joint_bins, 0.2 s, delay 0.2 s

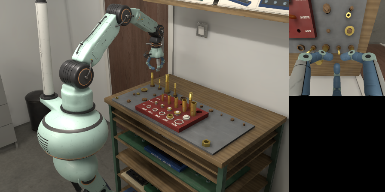R joints -11 44 72 -1 59 -48, 597 116 980, 0 -1 -100, 50 87 -1, 22, tips 0 -19 133, 16 9 133, -17 10 133. Torso joints 310. Base. Camera -628 -1214 1681, 58 69 -44, 76 -65 -3

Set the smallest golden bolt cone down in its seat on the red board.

128 139 121 128 124 128 39 128 128 128 128 128 128 128 128 128 128 128 128 128
